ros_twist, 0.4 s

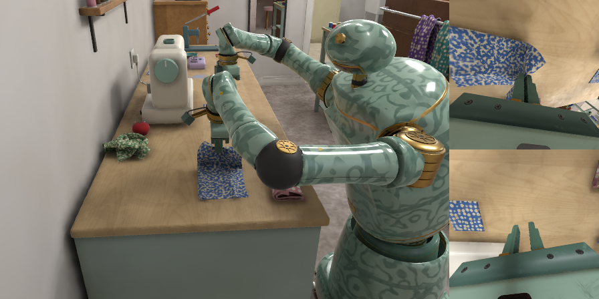R 525 -354 255, 0 1 -100, -28 96 1, 20. L 576 -29 218, 0 -37 -93, 0 -93 37, 4. Base. Camera 622 902 686, -6 -89 -46, -100 7 0

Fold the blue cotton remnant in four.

right_twist: {linear: {x: 0.000, y: 0.000, z: 0.000}, angular: {x: 0.00, y: 0.00, z: 0.00}}
right_gripper: {position: 0.020}
left_twist: {linear: {x: -0.002, y: 0.081, z: -0.013}, angular: {x: -0.29, y: 0.00, z: -0.02}}
left_gripper: {position: 0.004}
cmd_vel: {linear: {x: 0.000, y: 0.000}, angular: {z: 0.000}}
